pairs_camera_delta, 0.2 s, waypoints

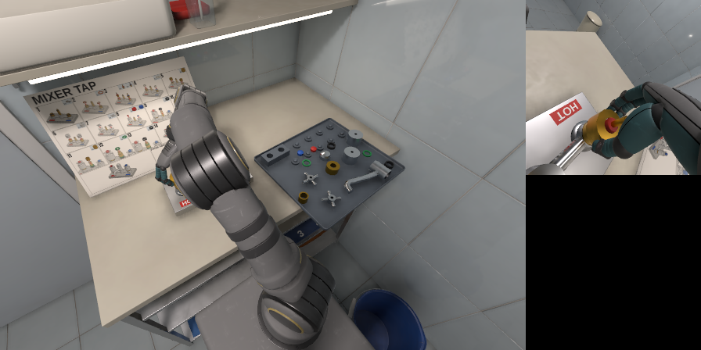R -239 7 657, 0 64 77, -72 54 -45, 36, tips 12 12 104, 20 61 105, 5 60 105. Base. Head -34 50. Camera 591, 0 -64 -76

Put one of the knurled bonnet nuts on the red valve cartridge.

position x=+0 y=-2 z=+1 rotation rx=+0.0 ry=+21.3 rz=+25.2 grip=-15 thumb thumb_x=+2 thumb_y=+16 thumb_z=-3 index index_x=-1 index_y=-7 index_z=-2 middle middle_x=+0 middle_y=-9 middle_z=-3 | base forward=+0 left=+0 turn_left=+0.0 | head pan=-0.1 tilt=+0.0
